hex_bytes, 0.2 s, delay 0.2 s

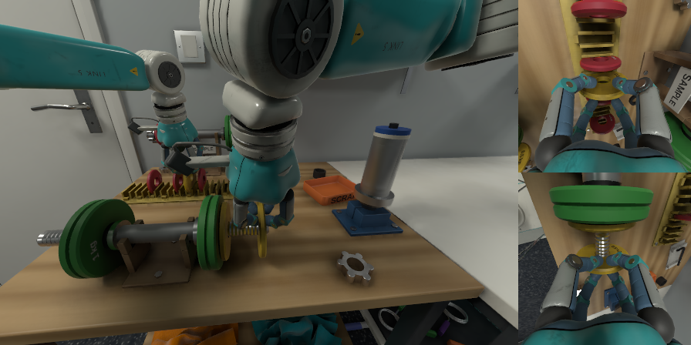R 3 162 212, -1 94 34, 65 -26 72, 11, tips 0 -12 122, 12 0 122, 0 12 122, -12 0 121. L -187 167 421, -1 97 26, -76 -18 62, 34, tips 0 24 123, 24 0 123, 0 -24 123, -24 0 123. Base. Head -14 24. Camera 252, 0 40 91, 100 0 0

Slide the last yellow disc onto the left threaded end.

8577B17FB800800800FFF800800800800800800800800800800800800800800800800800800FFF80079D7BE76E8007A080089879F899800794800800800800800
